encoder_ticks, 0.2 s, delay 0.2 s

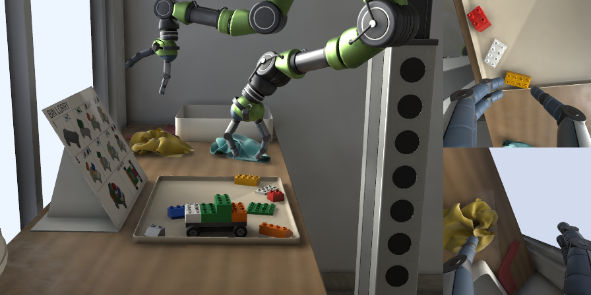R joints 18 17 83 6 -106 -4, 623 -369 253, 58 -5 -81, 78 -25 57, 126, tips 0 -75 146, 12 74 147, -12 74 147. L joints -46 -25 101 -31 -47 -129, 289 65 97, -1 1 -100, 98 -18 -1, 44, tips 0 31 146, 12 -30 147, -12 -30 147. Torso joints 815. Base. Camera 327 1616 453, 2 -98 -22, -100 -2 1
2257,2246,2994,2118,846,2004,126,0,-75,146,12,74,147,-12,74,147,1525,1769,3192,1696,1514,581,44,0,31,146,12,-30,147,-12,-30,147,815,0,0,2048

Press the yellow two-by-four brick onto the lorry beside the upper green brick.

2257,2245,2994,2118,846,2004,126,0,-75,146,12,74,147,-12,74,147,1537,1786,3113,1740,1635,477,43,0,31,146,12,-30,147,-12,-31,147,815,0,0,2048
